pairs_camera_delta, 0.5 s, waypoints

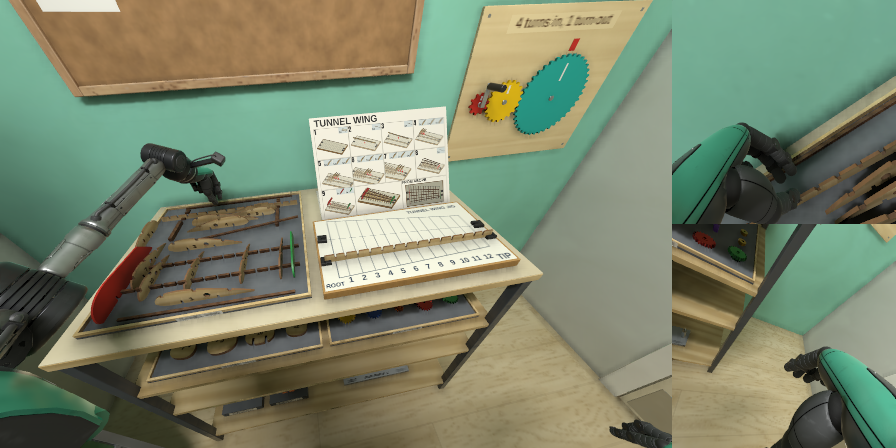R 501 414 362, 4 78 63, 26 -62 74, 96, tips 15 -12 123, 21 106 124, 4 106 125, -13 107 122, -28 104 102. L -379 -80 704, 3 71 70, 21 68 -70, 12, tips 15 -34 125, 24 -60 125, 6 -60 125, -10 -40 66, -21 -39 59. Base. Head 15 30. Camera 1280, -4 -78 -63

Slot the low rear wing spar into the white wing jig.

R: position x=+0 y=+0 z=+0 thumb thumb_x=+0 thumb_y=+0 thumb_z=+0 index index_x=+0 index_y=+0 index_z=+0 ring ring_x=+0 ring_y=+0 ring_z=+0 | L: position x=+4 y=+34 z=+27 rotation rx=+0.1 ry=-0.1 rz=+0.7 grip=-1 thumb thumb_x=+0 thumb_y=+0 thumb_z=+0 index index_x=+0 index_y=+0 index_z=+0 middle middle_x=+0 middle_y=+0 middle_z=+0 ring ring_x=+0 ring_y=+0 ring_z=+0 little little_x=+0 little_y=+0 little_z=+0 | base forward=+0 left=+0 turn_left=+0.0
